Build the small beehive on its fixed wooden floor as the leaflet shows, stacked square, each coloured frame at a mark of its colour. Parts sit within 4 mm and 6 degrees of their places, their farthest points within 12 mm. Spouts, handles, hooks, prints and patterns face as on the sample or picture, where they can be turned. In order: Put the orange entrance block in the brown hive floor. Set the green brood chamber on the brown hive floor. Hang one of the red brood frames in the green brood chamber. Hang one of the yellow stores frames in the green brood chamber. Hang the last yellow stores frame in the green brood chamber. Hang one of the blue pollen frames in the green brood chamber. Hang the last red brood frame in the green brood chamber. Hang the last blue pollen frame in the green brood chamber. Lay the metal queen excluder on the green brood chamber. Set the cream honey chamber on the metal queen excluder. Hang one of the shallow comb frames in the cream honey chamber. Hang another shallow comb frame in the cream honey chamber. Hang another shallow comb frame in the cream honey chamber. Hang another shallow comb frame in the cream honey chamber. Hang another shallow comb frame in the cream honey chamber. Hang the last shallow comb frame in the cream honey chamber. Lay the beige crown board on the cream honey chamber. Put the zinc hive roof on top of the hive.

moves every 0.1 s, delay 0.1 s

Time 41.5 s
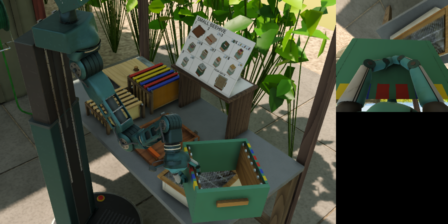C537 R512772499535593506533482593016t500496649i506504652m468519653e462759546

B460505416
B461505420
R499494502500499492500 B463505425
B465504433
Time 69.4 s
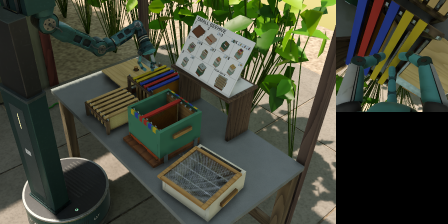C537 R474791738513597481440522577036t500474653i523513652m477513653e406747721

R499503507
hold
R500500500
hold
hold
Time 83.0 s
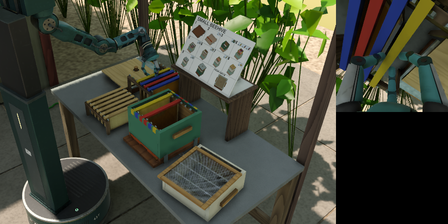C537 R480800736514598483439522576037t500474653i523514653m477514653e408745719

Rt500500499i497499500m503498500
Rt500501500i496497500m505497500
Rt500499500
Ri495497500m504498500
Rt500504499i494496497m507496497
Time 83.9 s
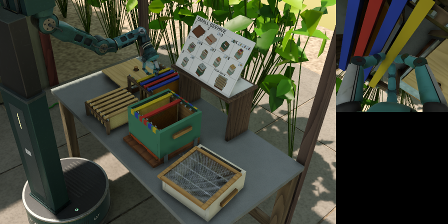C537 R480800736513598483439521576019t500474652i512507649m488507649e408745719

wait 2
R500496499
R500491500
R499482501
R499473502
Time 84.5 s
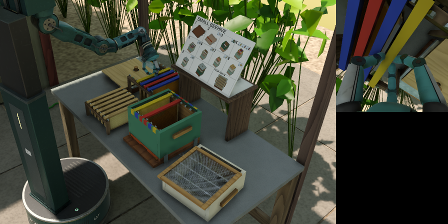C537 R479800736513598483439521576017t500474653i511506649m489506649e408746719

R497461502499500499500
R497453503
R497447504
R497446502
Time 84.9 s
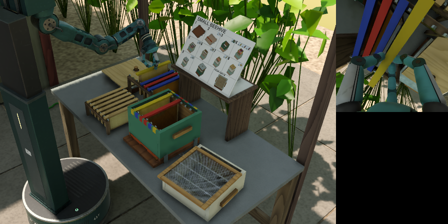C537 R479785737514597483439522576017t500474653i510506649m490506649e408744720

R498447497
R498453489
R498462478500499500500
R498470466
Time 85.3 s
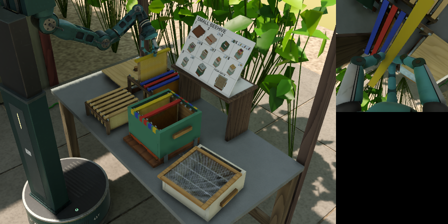C537 R478765736514597483439522576017t500474653i510506649m490506649e411740722

R499479455500499501500
R500485448499498501500
R501487445
R501487445499498500500
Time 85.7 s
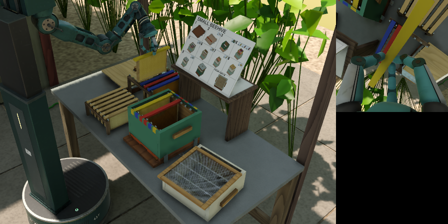C537 R478756719514598483437522575017t500474653i510506649m490506649e414743715

R502487446499498500500
R505488446498498499500
R508489446498499498500
R510490446498500498500
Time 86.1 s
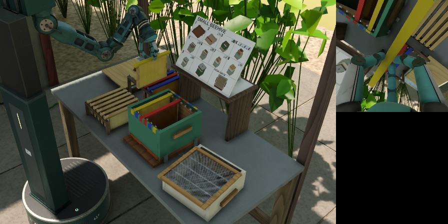C537 R479751696514597483435523573017t500473653i510506649m490506649e416747703

R513491447498500498500
R515491448498500498500
R517493448499500498500
R519495448499500498500
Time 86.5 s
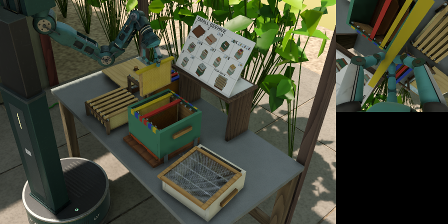C537 R484748674516597480436526572017t500473653i510506649m490506649e420746690

R520496449
R521497450
R522498450500501499500
R524499450500502499500
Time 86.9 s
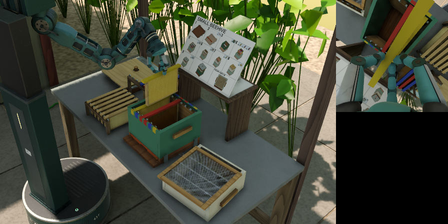C537 R492747653517596480436527572016t500473653i510506649m490506649e424743678

R524500451500502500500
R524501452501502501500
R522502458502502501500
R519502465502502501500
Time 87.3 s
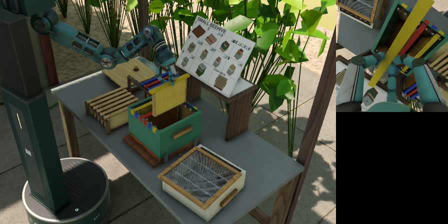C537 R502748632515597481437525574016t500473653i510506649m490506649e428734666

R513501476501502500500
R507499485
R503498495
R500498499500500500500
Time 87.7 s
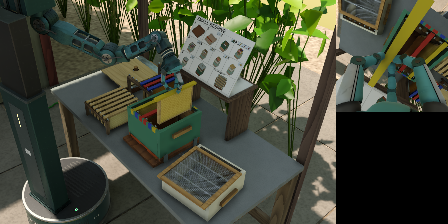C537 R508750620514598483439522576016t500473653i510506649m490506649e431725659

hold
hold
R500497500499500499500
hold
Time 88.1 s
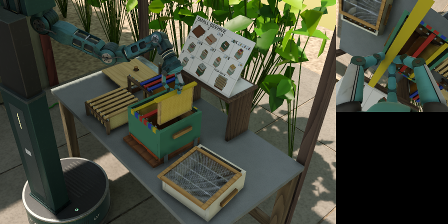C537 R508750620513598483439522576016t500473653i510506649m490506649e431725658

R499500501t500520491i488493491m513493491
R499505501t500518493i491495494m510494494
R500514501499500499500t500516494i493496495m508495495
R500525500t500515494i494497496m506496496
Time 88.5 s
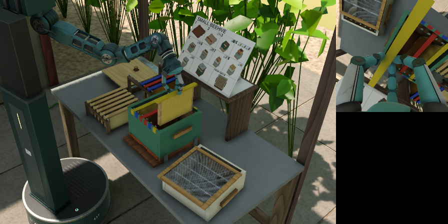C537 R508752620514597482439523576017t500473653i510506649m490506649e431726659

R499538501t500514495i495497497m505497497
R499548500t500513495i496498498m504498497
R499551501499500499500i497498498
R499549500t500513495m503498498
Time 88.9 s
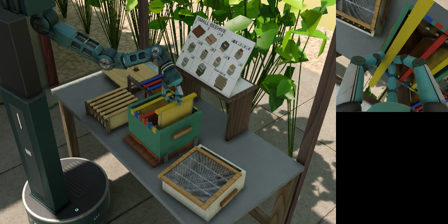C537 R508769620515597482439523576017t500473653i510506649m490506649e428733660

R499542501t500512495i497499498
R499533500
R499522500m503498498
R499514500
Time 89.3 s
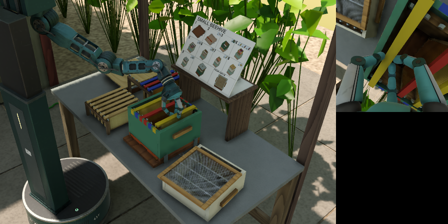C537 R508786620515597481439524576018t500473653i511506649m490506649e425738661

R499508501
R500504501
R500501500t500511496i499499499m501499499
R500498499t500507498i504502501m496502501
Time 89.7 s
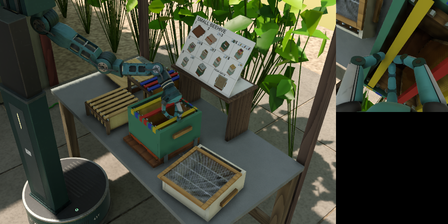C537 R508790620515597481439524576018t500473653i511506649m490506649e425738661

R500497499500500500500t500503499i510506503m490506503
Rt500501499i511506503m489507503
Ri510506503m490506503
hold
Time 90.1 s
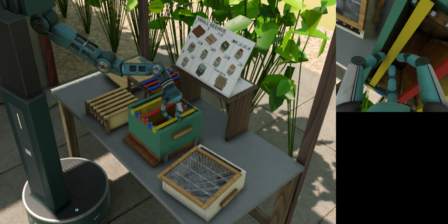C537 R509789619516597481439525576031t500474652i520511652m480511652e425737660

Ri502501501m498501501
R500501500
R500499500t500500501
R499495501
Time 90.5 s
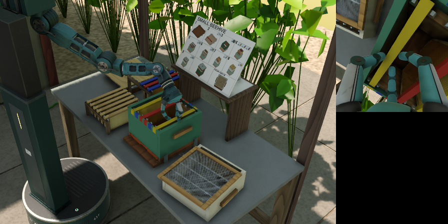C537 R509790619515597481439524576036t500474652i523513653m477513653e425737660

R499490504
R497485513
R495482523
R492484537
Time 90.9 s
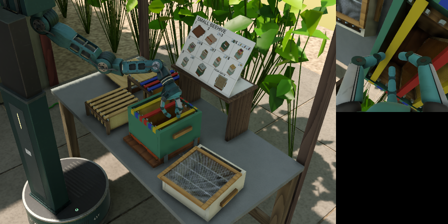C537 R508785623515597481439524576036t500474653i523513653m477513653e425739661

R489487546
R487491553
R486494556500501501500
R486498557
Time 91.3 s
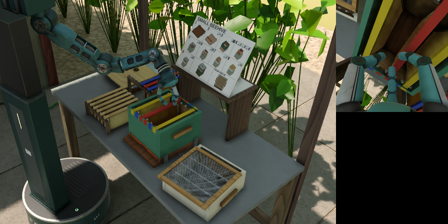C537 R504780642516597481440525576036t500474653i523513653m477513653e421746671

R486500557500501502500
R486501556
R486502556
R485504556500501501500
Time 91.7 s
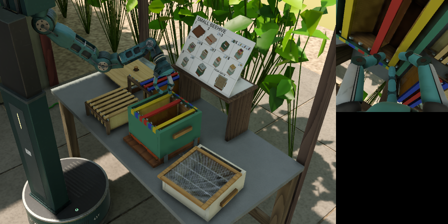C537 R498780665514597480440524576036t500474653i523513653m477513653e418750683

R485505556500501502500
R486507556501501502500
R487509556
R488511556
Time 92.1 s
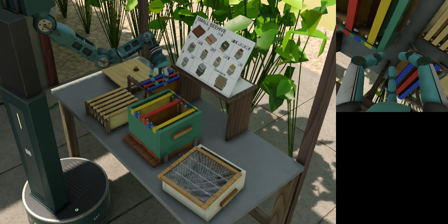C537 R492782689512597480441523577036t500474653i523513653m477513653e415751695

R489512556500500501500
R490513555
R490514554501499500500
R492514549502499499500
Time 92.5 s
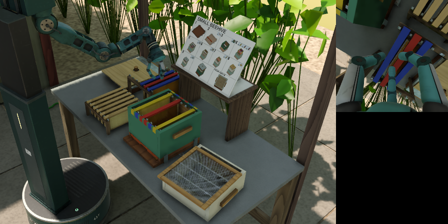C537 R488787712512597480441523577036t500474653i523513653m477513653e413749706

R493513542502498499500
R496509530
R497506519501499500500
R499502508
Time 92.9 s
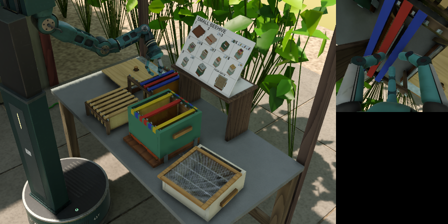C537 R485792727513597482439522576036t500474653i523513653m477513653e412745715

R499501502501500500500
hold
hold
R500503500
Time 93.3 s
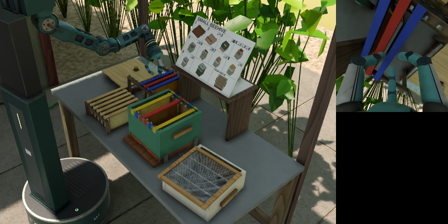C537 R485793729513598483439522576036t500474653i523513653m477513653e412744716

R500506500
R500510500
R500513500
R500513500
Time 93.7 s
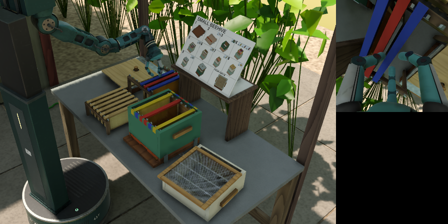C537 R485796729513598483439522576036t500474653i523513653m477513653e412744716

R500511500
R501508500
R500505500
Rt500499500
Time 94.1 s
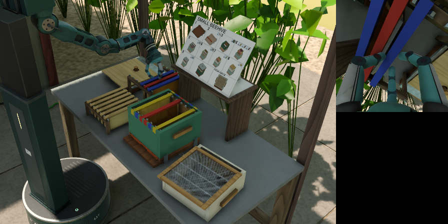C537 R485799729513598483439522576036t500474653i523513653m477513653e412744716

hold
Rt500498500
Rt500505500i495497500m505497500
hold
Ri495497500m505497500
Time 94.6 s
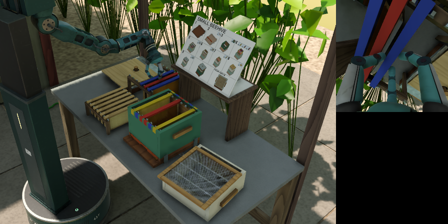C537 R485800729513598483439522576035t500474652i522513653m478513653e412744716

Rt500507497i491495495m510494495
Rt500515493i481489489m519489489
Rt500518491i478487486m522487486
Rt500519490
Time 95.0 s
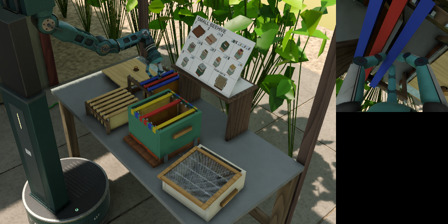C537 R485800729513598483439521576024t500476653i516509651m484509651e412744716

Rt500522489i483490488m518490488
Ri483490488
Rt500523489
hold
R500497499
R500494499
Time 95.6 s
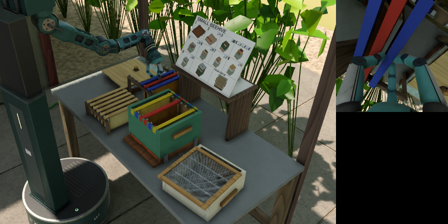C537 R485800729513598483439521576018t500475653i511507649m489507649e412744716

R500487500
R499477501499500499500
R498466503
R496456504
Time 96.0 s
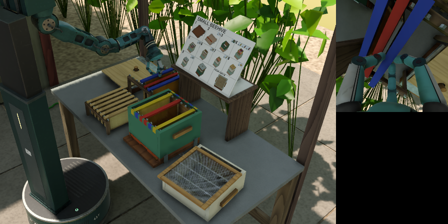C537 R485794729514597482439522576017t500474653i511506648m489506649e411745716

R497448504
R497443503
R497444498
R496451490
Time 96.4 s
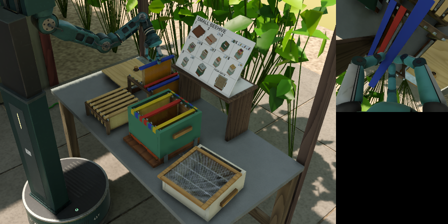C537 R484772730514597483439522576017t500474653i511506648m489506649e413741718

R495460477
R494469464500499500500
R492478453
R492484446499499500500
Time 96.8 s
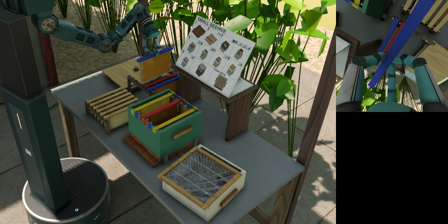C537 R482757720514597483439522576017t500474653i511506648m489506648e415740716

R493485444499498500500
R495486444
R498487443499498500500
R501488443499499499500
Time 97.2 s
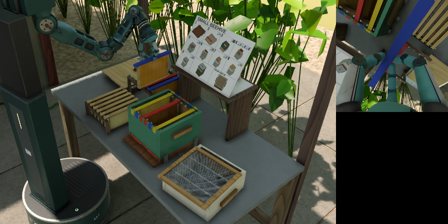C537 R479751697515597483437523574017t500474653i511506648m489506648e416746705

R505489443498499498500
R510491443498499498500
R514493444499499498500
R518495445499500498500
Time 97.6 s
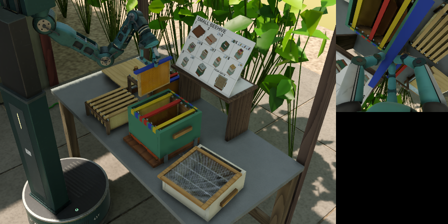C537 R481748673517597482436525573017t500474653i511506648m489506648e419748691

R520497446
R522499447499501500500
R525500447500502500500
R527502448500502501500
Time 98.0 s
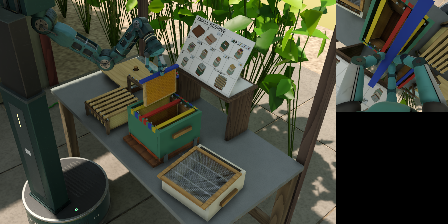C537 R490747650517597481437526573017t500474653i511506648m489506648e423744678

R526504452501502501500
R523504458501502501500
R519503467501502500500
R513502479501502500500
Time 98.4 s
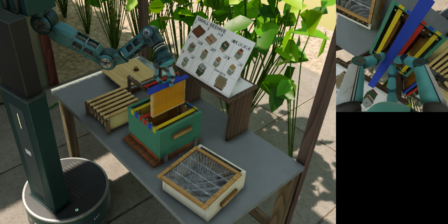C537 R500749631514597482438523575017t500474653i511506648m489506648e427736666

R507501489
hold
R500499500
hold
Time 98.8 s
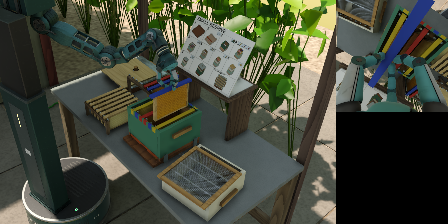C537 R503750626514598483439522576017t500474653i511506648m489506648e429732662

hold
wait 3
R499498501
hold
hold
